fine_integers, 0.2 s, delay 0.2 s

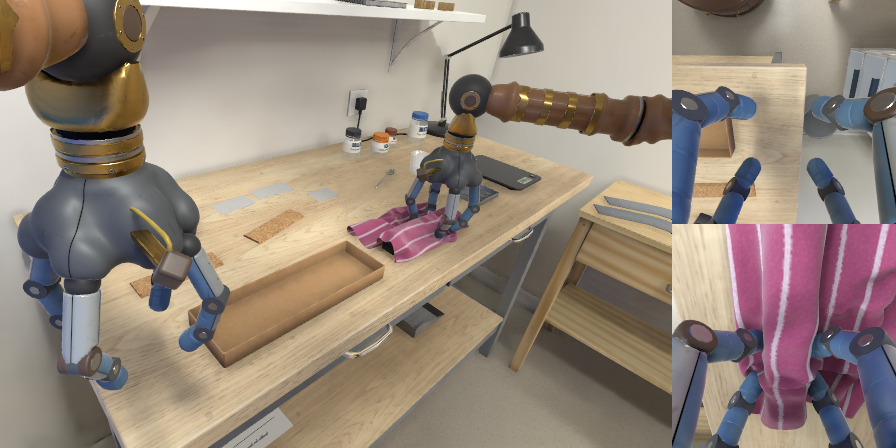R 543 -337 925, 0 0 -100, 71 -71 0, 49, tips 0 -37 179, 35 7 178, 8 32 178, -34 -6 178. L 486 328 1049, 0 0 -100, -71 70 1, 79, tips 0 49 179, 49 0 179, 0 -49 179, -50 0 179. Base. Camera 161 407 1367, 59 -63 -51, -68 -72 10
54300,-33661,92487,-29015,-12014,41,4895,0,-3667,17897,3500,684,17828,773,3188,17829,-3365,-631,17798,48568,32797,104879,12168,-28940,-85,7915,0,4946,17909,4938,-15,17895,31,-4930,17902,-4970,-16,17916,0,0,0

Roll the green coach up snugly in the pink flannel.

54275,-33667,92529,-29004,-12010,33,5832,0,-4168,17898,4130,3,17905,342,4095,17932,-4135,-45,17875,48545,32794,104888,12168,-28937,-67,7916,0,4903,17906,4905,-14,17894,31,-4899,17901,-4981,-16,17911,2,-5,-3
